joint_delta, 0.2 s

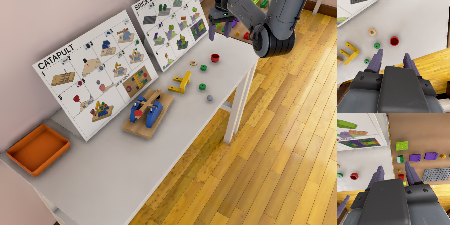R joints -9 -1 7 104 -3 -95 -4, 380 -282 138, 0 0 -100, 0 -100 0, 60. L joints -2 1 -47 97 -5 -95 12, 292 -36 138, 0 0 -100, -65 -76 0, 60. Torso joints 563. Base. Camera -33 975 782, 33 -59 -73, -87 -49 1

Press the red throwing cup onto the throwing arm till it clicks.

L503501497473501526502500
